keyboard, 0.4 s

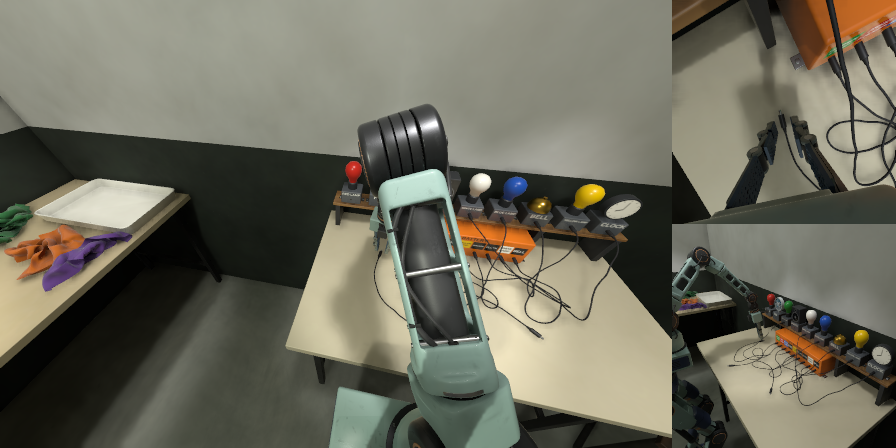R 173 636 552, 7 98 16, 92 -1 -39, 26. Base. Camera 1512, 0 68 73, 100 0 0

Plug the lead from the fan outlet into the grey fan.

> a1 f29 j1
